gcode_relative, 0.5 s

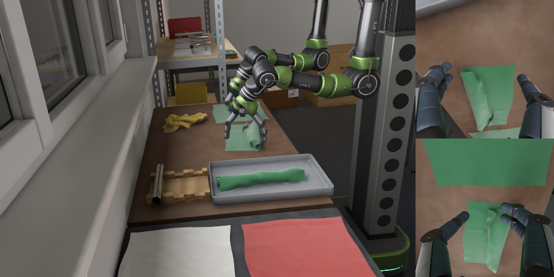R 480 -39 861, 1 0 -100, -100 -5 -1, 56, tips 0 -37 145, 12 36 146, -12 36 147. L 502 231 862, 0 -1 -100, 94 -34 0, 118, tips 0 69 146, 12 -66 147, -12 -66 147. Base. Camera 677 1422 1370, -3 -92 -39, -100 6 -7

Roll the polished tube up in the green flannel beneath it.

T1 G91 G1 X-2.0 Y-13.8 Z17.8 A0.1 B0.5 C-3.0 S55.8
T2 G91 G1 X-6.0 Y0.3 Z17.8 A0.0 B0.0 C0.0 S126.1
T2 M100 (index) 0.0 -4.3 -0.8
T2 M100 (middle) 0.0 -4.0 -0.8
